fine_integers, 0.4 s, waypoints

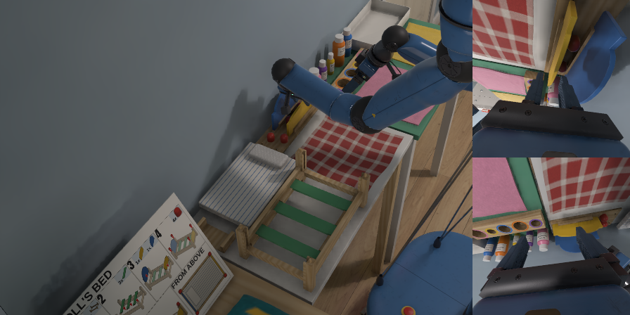R 510 -73 160, 49 8 -87, -17 99 0, 94. L 628 42 103, 10 -49 -86, 98 20 0, 32. Base. Camera -254 1136 1312, 52 -46 -72, -72 -68 -9
51038,-7321,16040,-2245,26111,593,9400,62786,4240,10289,17092,20857,-4627,3201,0,0,0

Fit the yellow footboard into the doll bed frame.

51031,-7318,16035,-2246,26114,595,9400,63383,4477,5768,17353,20773,-4615,0,-13,-6,1
